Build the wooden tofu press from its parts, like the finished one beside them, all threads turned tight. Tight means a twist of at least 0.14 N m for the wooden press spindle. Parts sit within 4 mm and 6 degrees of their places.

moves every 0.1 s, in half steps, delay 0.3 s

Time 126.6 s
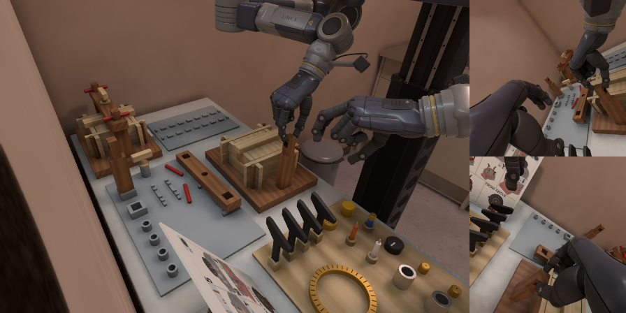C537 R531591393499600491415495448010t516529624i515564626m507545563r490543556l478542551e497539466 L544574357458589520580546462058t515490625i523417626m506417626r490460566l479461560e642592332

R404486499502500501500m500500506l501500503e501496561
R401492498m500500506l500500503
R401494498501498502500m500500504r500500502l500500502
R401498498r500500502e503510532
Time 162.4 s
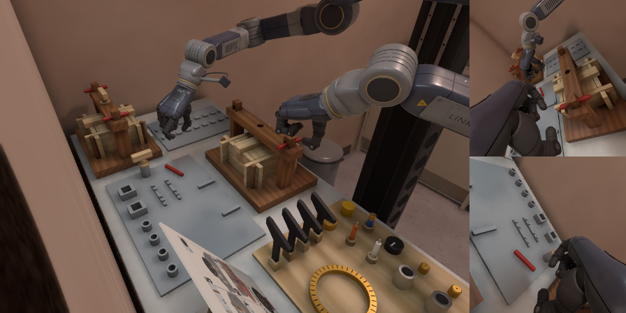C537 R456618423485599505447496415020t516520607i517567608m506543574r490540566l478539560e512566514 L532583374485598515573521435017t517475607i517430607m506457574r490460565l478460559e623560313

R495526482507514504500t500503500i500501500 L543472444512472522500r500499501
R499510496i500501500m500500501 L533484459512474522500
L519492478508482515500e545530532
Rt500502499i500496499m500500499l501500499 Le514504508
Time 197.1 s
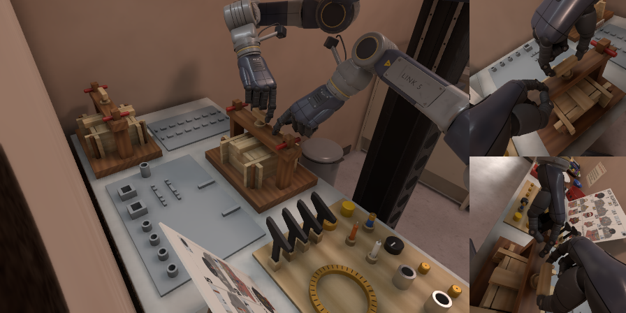C537 R516589417500600499536499407032t508514624i516578625m507545563r490542556l478542551e510551516 L540596407503593538594485530000t532422595i529389621m505460564r490463559l478462555e591562323

Li496508503
Li497507502
hold
R499502502500502500500t510519498i500482497 Li497507502
R499500502500496500500t502503500i500497500 Li496508502
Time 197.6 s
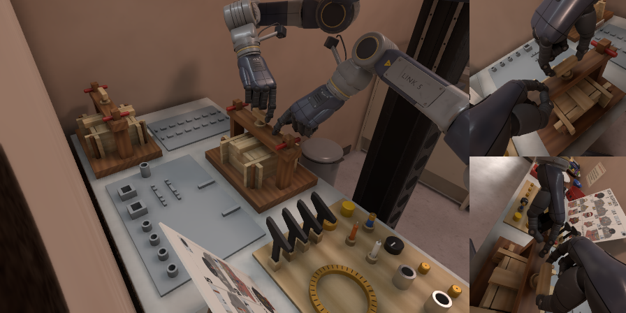C537 R516589417500600499537499407033t510514624i516578625m507545563r490543556l478542551e510551516 L540596407503593538594485530000t532422595i529389621m505460564r490463559l478462555e591562323

R499498502500490500500t500499500i500501500
R500498500499488502500t499498500i500502500 L504506499
R500492500499490502500t499496500i500502500 L506504500i497508503
R502474501t500494500i500505500m500500502r500499501l500499501e495482496 Li497508503
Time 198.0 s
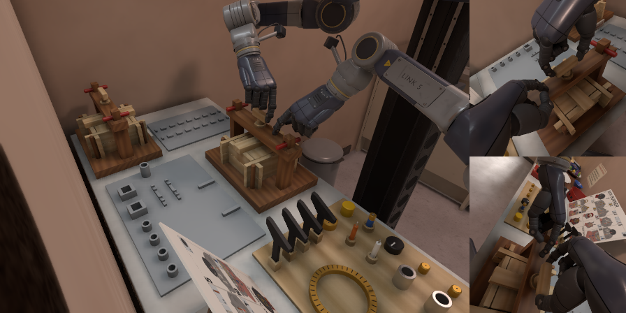C537 R516589417500600499540499408035t510513624i516580626m507545563r490543556l478542551e509551516 L540596407503593538594485530000t532422595i529390621m505460564r490463559l478462555e591562323

R496462505500504500500t503491500i500510500m500499505r500498504 L506498500
R482468520496516499500t504494500i499508500m500500506l501498505 L506478500i497506502
R464478537492524498500t504497500i499504500m500500506r500499507l501499504 L507462498499502498500
R445482553492526500500i499500500m500500505e541508552 L504460495496508507500i501496499e503474490
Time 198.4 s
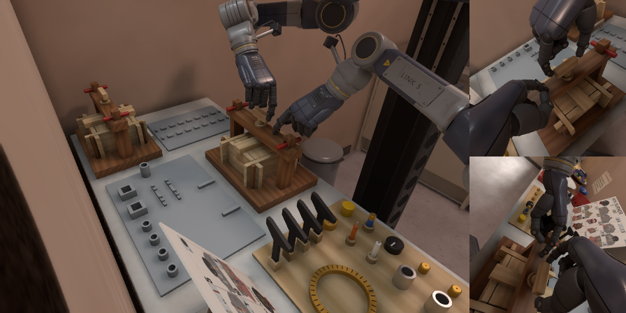C537 R515587417500600498545499411040t510509624i516583626m507545564r490542556l478541551e509550515 L539596407503593538594485530000t532422595i528391622m505460564r490463559l478462555e591561323

R435484560494526500500m500499504r500500504l500500502e544506550 L505466483492516514500i503494498e525476480
R432486563494526498500r500500502e542510543 L507470462491520518500i503494498e555486468
R432490562492524498500m500500502l500500502e539512536 L509472446489522522500
R432492562492524500500r500500501l500500502 L510474436489522522500
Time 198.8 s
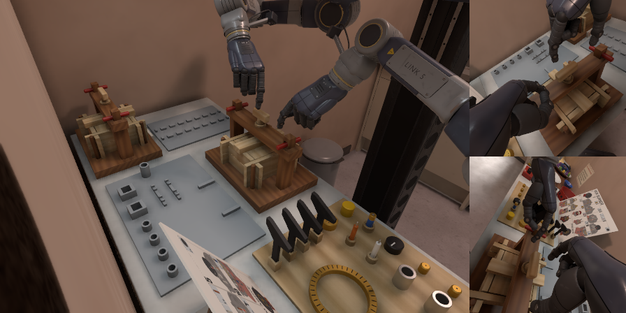C537 R507581424500600494530494405050t514503624i515591626m507544571r490540564l479540556e515550524 L540589406503593536595486528000t532422595i526396623m505460564r490463559l478462555e590558323

R432492562494526500500 L510476430489522522500
R430492563494526500500e526510518 L509478428489522524500
R430494563494526500500l501500501e524504517 L509480428489522524500
R434498562494526500500e519506512 L510482428489522522500
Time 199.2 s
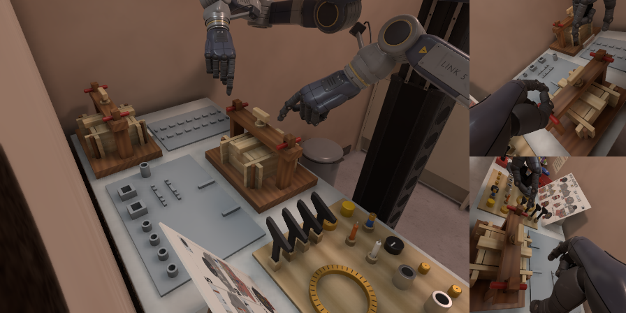C537 R491579438499599488511488401049t514503624i515591626m507544574r490540566l478540558e524553532 L541583395494596529599503512000t532422595i529390622m505460564r490463559l478462555e605556315

R440500556494526500500e516508509 L509482428489522522500
R455502541492526500500e516508509 L509484428489522522500
R471502527494522500500 L510486428487524523500
R490502514 L509488432487524523500
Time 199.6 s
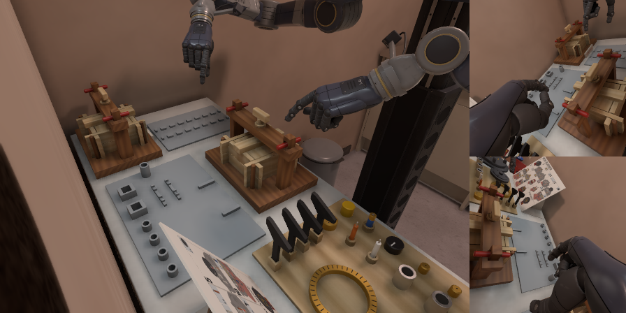C537 R476578452497599483491483402049t514503624i515591626m507544574r490540566l479540559e530555536 L542579379482595523598520495000t532422595i529390621m505460564r490463559l478462555e631560313

R499500504500502500500 L508492442487522523500
L506496458487522523500
L506500473490520520500
hold
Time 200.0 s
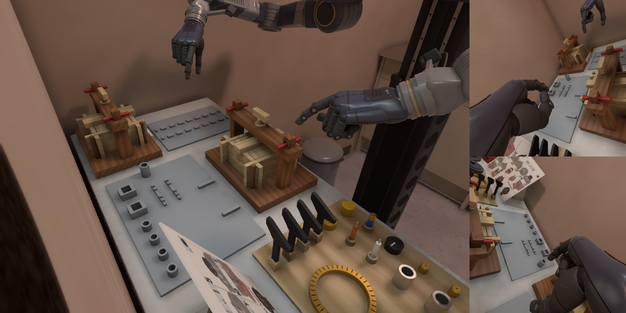C537 R468578458495598479477479405049t514503624i515591626m507544574r490540566l479540559e533557538 L543575362467593519589537474000t532422595i529390621m505460564r490463559l478462555e651569320

L502500499
hold
hold
hold
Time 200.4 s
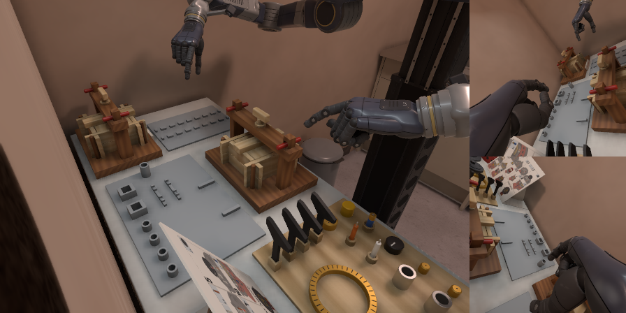C537 R468578458495598480477479405049t514503624i515591626m507544574r490540566l479540559e533557538 L543575357459589519581545463000t532422595i529390621m505460564r490463559l478462555e653574324

hold
R502498499 L502500499
R503498497
hold
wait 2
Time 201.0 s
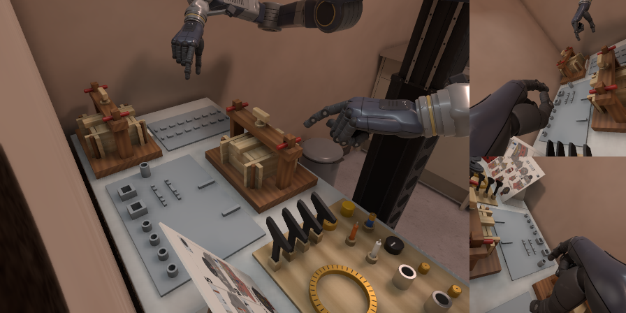C537 R468578458495598480477479405049t514503624i515591626m507544574r490540566l479540559e533557538 L543575356459590518581545463000t532422595i529390621m505460564r490463559l478462555e653574324

Lt500501501
Lt500512513i498501501m500502509r500501503
Lt495540529i495502502m500494535r500503521l502505508
Lt489567528i494503502m499469554r497481553l500499534
Lt487567516i495503502m498435548r497448558l496469552
Lt487552500m499442524r497436537l491437538
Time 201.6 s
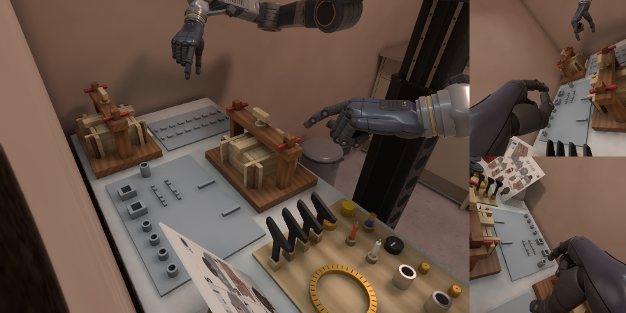C537 R468578458495598480477479405049t514503624i515591626m507544574r490540566l479540559e533557538 L543575356459590518581545463000t533425598i528390622m505461566r491463559l478462555e653574324

Lt492528496r500455509l493440512
Lm500489499r500479498l499467495
Lr500488498l501488495
Ll501493496
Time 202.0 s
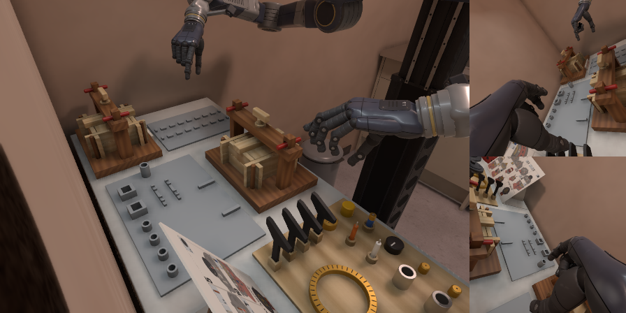C537 R468578458495598480477479405049t514503624i515591626m507544574r490540566l479540559e533557538 L543575356459590518581545463085t519499626i522394624m504405627r487418624l474433609e653574324

hold
hold
Lm500499500
hold
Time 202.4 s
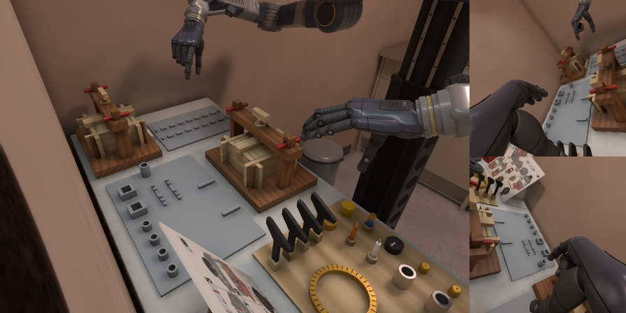C537 R468578458495598480477479405049t514503624i515591626m507544574r490540566l479540559e533557538 L543575356459590518581545463096t515512623i521396625m504394626r487394622l472397603e653574324

hold
hold
hold
hold
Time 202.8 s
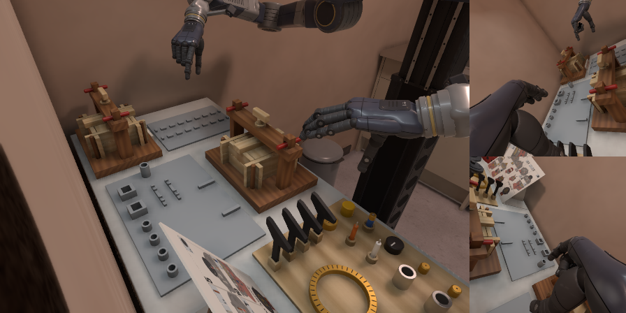C537 R468578458495598480477479405049t514503624i515591626m507544574r490540566l479540559e533557538 L543575356459590518581545463096t515512623i521396625m504394626r487393622l473398603e653574324

hold
hold
hold
hold
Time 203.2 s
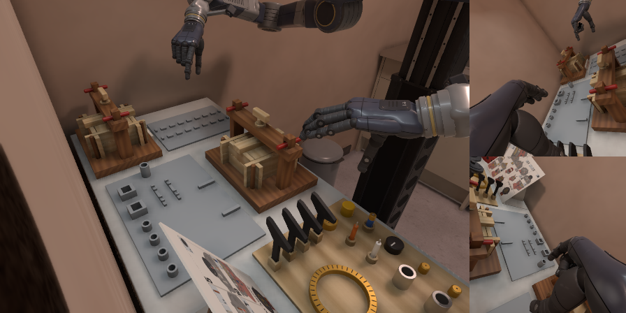C537 R468578458495598480477479405049t514503624i515591626m507544574r490540566l479540559e533557538 L543575356459590518581545463096t515512623i521396625m504394626r487393622l473398603e653574324

done
